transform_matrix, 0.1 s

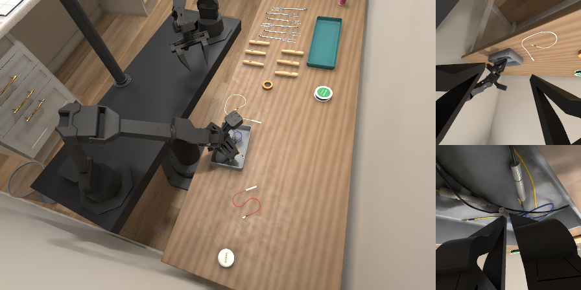R 451 -136 26, 24 46 -85, -88 47 1, 5. L 228 61 167, 57 -52 -64, 68 73 0, 66. Camera 653 -506 818, -28 38 -88, 90 42 -11
right matrix: -0.406 -0.881 0.242 0.451 -0.750 0.472 0.463 -0.136 -0.523 0.006 -0.853 0.026; gripper: 0.005
left matrix: -0.466 0.678 0.568 0.228 0.431 0.735 -0.523 0.061 -0.772 0.001 -0.635 0.167; gripper: 0.066

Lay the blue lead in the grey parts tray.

right matrix: -0.406 -0.881 0.242 0.451 -0.750 0.472 0.463 -0.137 -0.523 0.006 -0.853 0.026; gripper: 0.024
left matrix: -0.467 0.678 0.568 0.228 0.432 0.735 -0.522 0.061 -0.771 0.002 -0.636 0.167
